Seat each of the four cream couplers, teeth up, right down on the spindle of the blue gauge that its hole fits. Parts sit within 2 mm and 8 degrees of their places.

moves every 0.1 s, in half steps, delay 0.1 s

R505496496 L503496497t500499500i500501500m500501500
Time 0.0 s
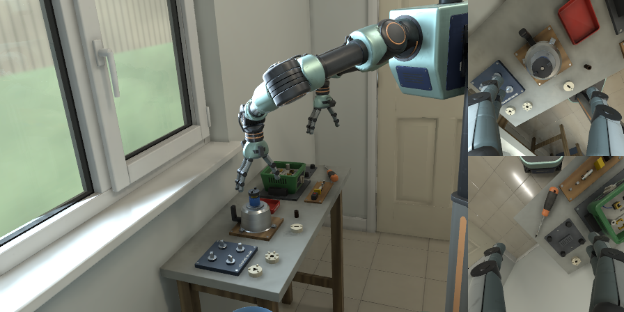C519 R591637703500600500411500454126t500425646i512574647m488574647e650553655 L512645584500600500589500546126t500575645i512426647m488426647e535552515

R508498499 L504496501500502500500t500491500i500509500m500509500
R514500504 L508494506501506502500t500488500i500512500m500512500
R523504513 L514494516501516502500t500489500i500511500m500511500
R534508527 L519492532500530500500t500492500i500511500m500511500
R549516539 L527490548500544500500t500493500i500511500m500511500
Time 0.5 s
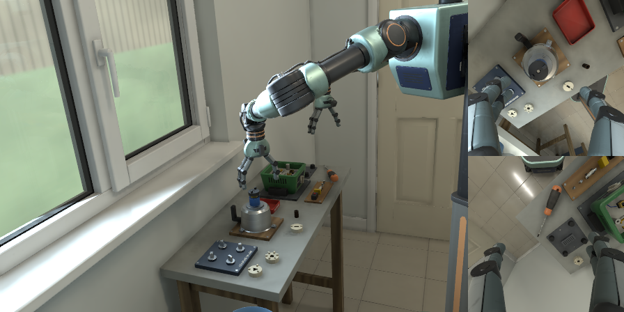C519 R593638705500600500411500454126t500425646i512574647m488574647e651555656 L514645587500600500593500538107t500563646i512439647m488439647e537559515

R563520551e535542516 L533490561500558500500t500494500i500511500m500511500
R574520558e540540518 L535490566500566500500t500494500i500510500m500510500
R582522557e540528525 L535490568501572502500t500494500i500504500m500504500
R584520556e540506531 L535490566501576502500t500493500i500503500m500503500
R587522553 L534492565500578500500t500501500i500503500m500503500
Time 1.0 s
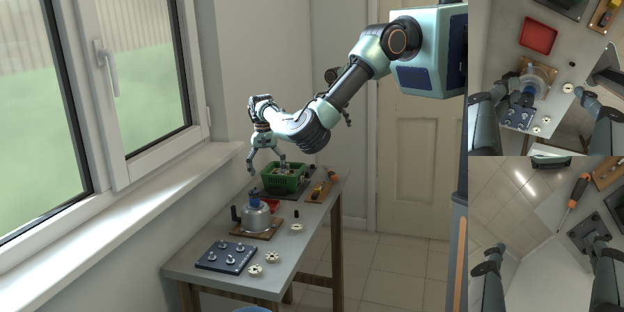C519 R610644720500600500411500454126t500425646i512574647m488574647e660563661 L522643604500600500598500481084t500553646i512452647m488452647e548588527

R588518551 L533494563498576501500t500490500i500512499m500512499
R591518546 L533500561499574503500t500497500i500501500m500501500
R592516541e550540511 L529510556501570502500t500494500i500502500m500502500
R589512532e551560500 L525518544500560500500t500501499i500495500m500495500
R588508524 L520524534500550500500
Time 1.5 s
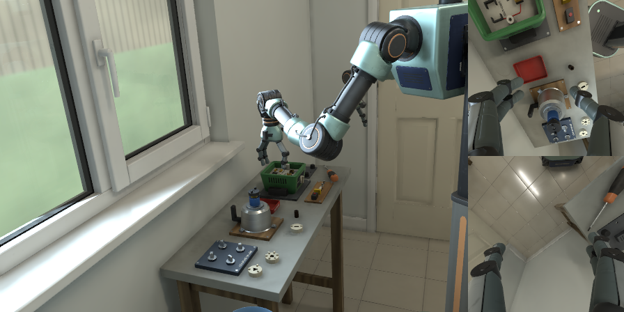C519 R635651735500600500411500454126t500425646i512574647m488574647e674572668 L530644622500600500561500421073t500547646i512457647m488457647e562605551

R593506520 L515528525500542500500
R602504515 L509530516500534500500
R604502508 L507522508501522502500
R604500503 L503514503503512501500
R599496499
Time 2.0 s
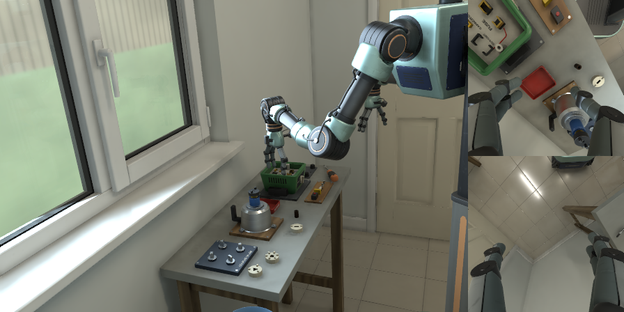C519 R659652739500600500411500454126t500425646i512574647m488574647e687584666 L532651626500600500539500408077t500548645i512454646m488454646e567608556

R589494494
R573494491
R554496491
R533496491 L501498497
R519496494
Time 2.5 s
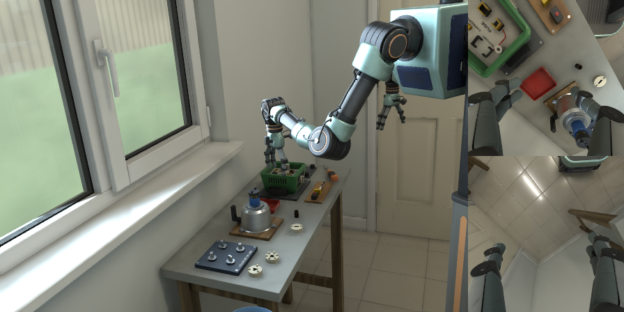C519 R678651738500600500411500454126t500425646i512574647m488574647e703593662 L532651626500600500538500407077t500548645i512454646m488454646e568608556

hold
hold
hold
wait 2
R503496497 L501496496
hold
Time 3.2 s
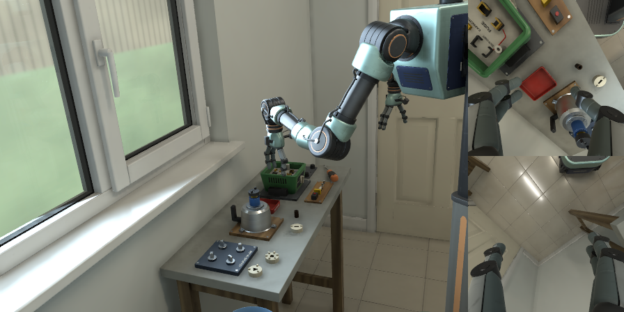C519 R679651738500600500411500454126t500425646i512574647m488574647e705594662 L532651626500600500538500407077t500548645i512454646m488454646e568608556

hold
L504498499
R501498497
B501500499
B508501493
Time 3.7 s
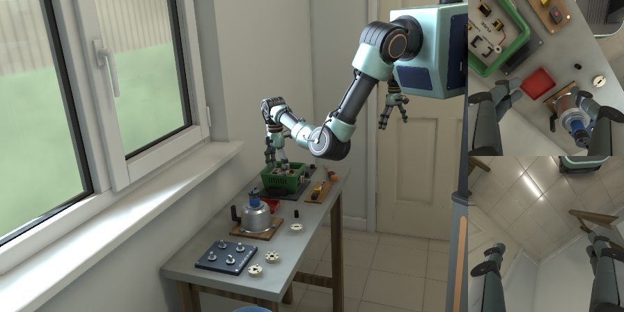C519 R680651738500600500411500454126t500425646i512574647m488574647e705594662 L532651626500600500538500407077t500548645i512454646m488454646e568608556

B519501482
L499500503 B532502470
B542502461
B550502455
B554502450
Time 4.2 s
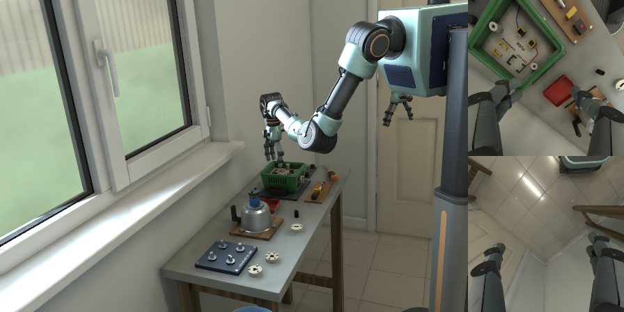C519 R689651748500600500407500463126t500425646i512574647m488574647e706594669 L532651651500600501528501404077t500548645i512454646m488454646e561608575

B556502447
B555502447
B552502451
B547502456
B537501465
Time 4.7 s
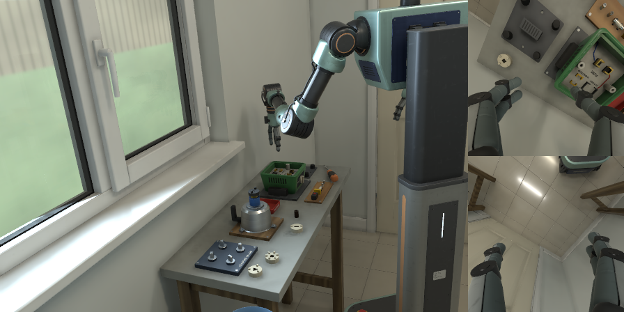C519 R711651767500600500402500482126t500425646i512574647m488574647e713594685 L538651702500600500510500400077t500548645i512454646m488454646e552608620

L501498496500500500500 B527501474
B515501485
hold
hold
hold
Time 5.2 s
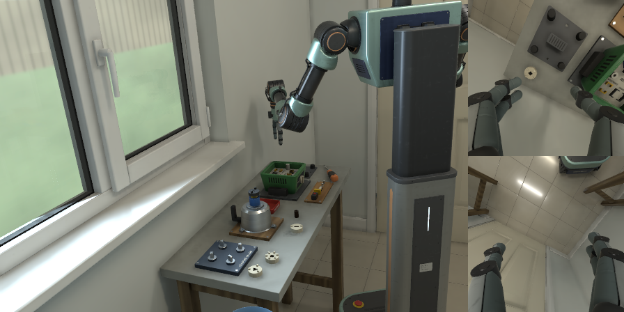C519 R720651772500600500401500488126t500425646i512574647m488574647e717595692 L542651719500600500503500400077t500548645i512454646m488454646e551608640

hold
L500500506
hold
hold
hold
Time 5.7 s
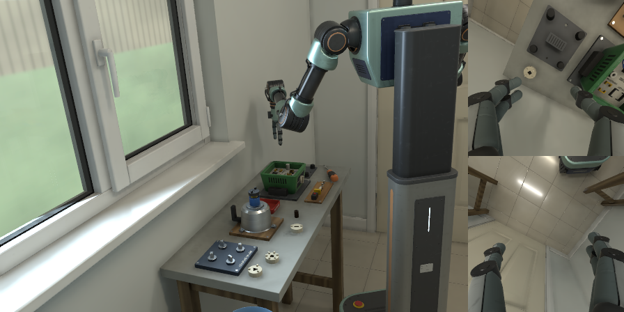C519 R719651772500600500401500488126t500425646i512574647m488574647e717594692 L542651719500600500503500400077t500548645i512454646m488454646e551608640

hold
L500502500t500492500i500508500m500508500
R500498500 L498508507t500496500i500503500m500503500
L496520514500502500500t500486499i500510499m500510499
L492534521500504500500t500495500i500505500m500505500
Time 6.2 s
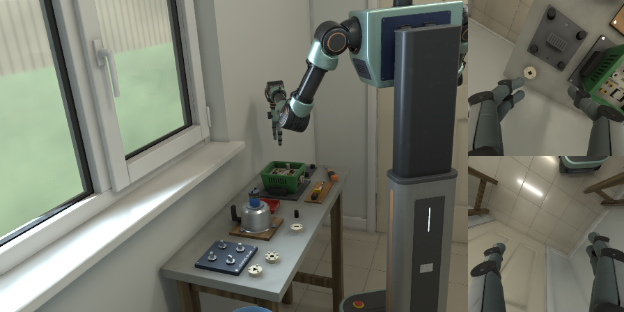C519 R719651772500600500401500488126t500425646i512574647m488574647e717594692 L542652719500600500503500400068t500543645i512458646m488458646e552608641

L491548530500506500500t500495500i500505500m500505500
L489558535500508500500t500492499i500507500m500507500
R501498496 L487562536501508502500t500481496i500514498m500514498
L489560535503506501500t500501500i500500501m500500501
L492552528502506499500i500496501m500496501
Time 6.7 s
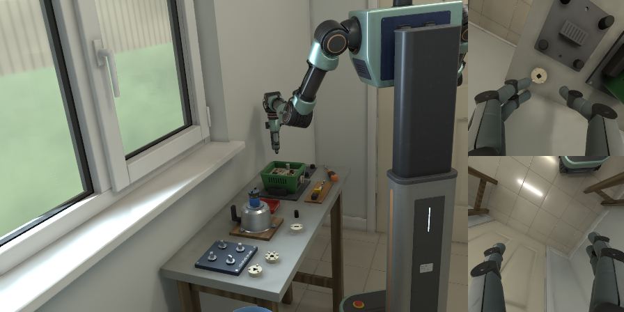C519 R719651772500600500401500488126t500425646i512574647m488574647e717594692 L539667728500600499497499400038t500526643i512471645m488471645e556607650

L493540517t500511502
L496526508
L499512503
L500504500
hold
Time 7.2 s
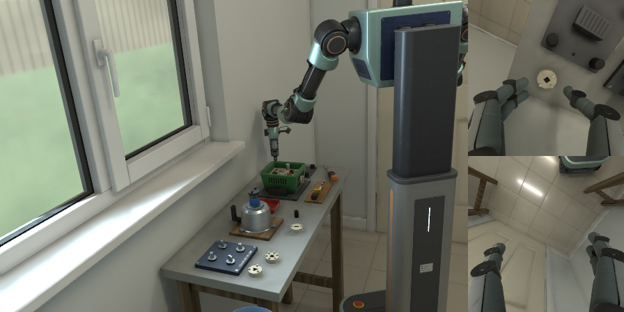C519 R719651772500600500401500488126t500425646i512574647m488574647e717594692 L537676732501600500495500400055t500536645i512465647m488465647e558605656

hold
L501510496501500502500
L500526494
L500540494
L501544496t500496501i500504500m500504500
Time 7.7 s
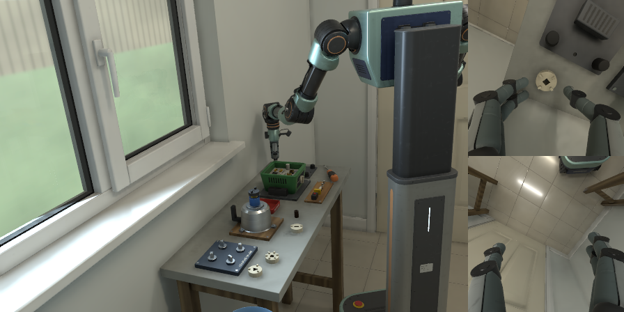C519 R719651772500600500401500488126t500425646i512574647m488574647e717594692 L537680732500600500495500400055t500537645i512465647m488465647e559605656

L501540497t500488501i500512500m500512500
L499530498t500488500i500512500m500512500
L499514498t500498500i500502500m500502500
L501502497t500490497i500507498m500507498
Lt500478492i500515495m500515495
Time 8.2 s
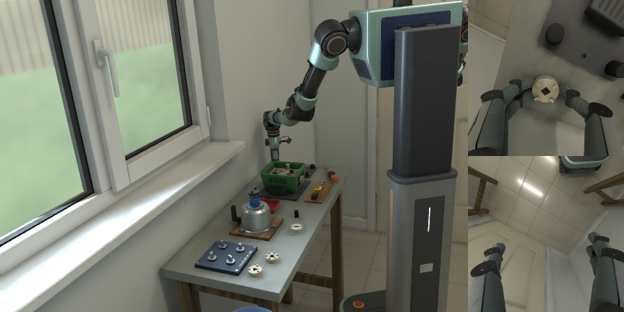C519 R719651772500600500401500488126t500425646i512574647m488574647e717594692 L537688732500600500495500400037t500528646i512473647m488474647e560604659

Lt500469486i500524491m500524491
Lt500471487i500524492
Li500525491m500525491
hold
L501492496
L501482496500502500500
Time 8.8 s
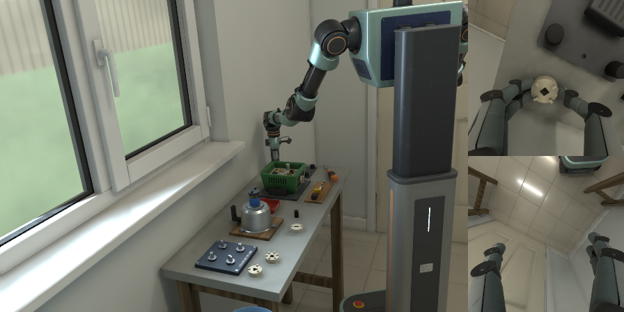C519 R719651772500600500401500488126t500425646i512574647m488574647e717594692 L537688732500600500495500400033t500524645i512475646m488475646e560605659

L499464492500508500500
L503448482500516500500
L505434471500530500500
L508426460500546500500
L511426452500560500500
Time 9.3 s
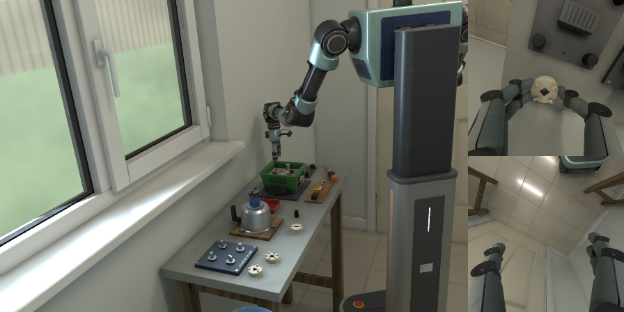C519 R719651772500600500401500488126t500425646i512574647m488574647e717594692 L538676727499600500478500402033t500524645i512475646m488475646e558607652

L511430446499568498500
L513436443497574499500
L513440443498576501500
L512440441500578500500
L512442441499576498500
